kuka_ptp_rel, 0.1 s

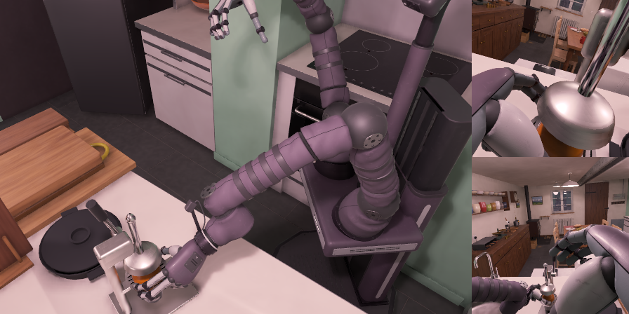R joints -107 -23 -50 84 -9 56 24, 428 -32 561, -14 76 -64, 80 46 38, 114, tips 15 -24 137, 21 109 141, 4 109 141, -13 110 136, -28 111 118. L joints -29 21 -42 105 66 -18 -2, 693 358 144, 75 -23 -63, -34 -94 -7, 86, tips 15 9 140, 24 -92 140, 7 -92 140, -9 -32 70, -22 -32 62. Torso joints 493. Camera 525 845 953, -6 -74 -68, -100 8 1

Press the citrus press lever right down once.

L: PTP_REL {A1 -0.22, A2 -1.91, A3 -0.07, A4 1.73, A5 -1.19, A6 -0.56, A7 0.07}
L: GRIP(86.4)
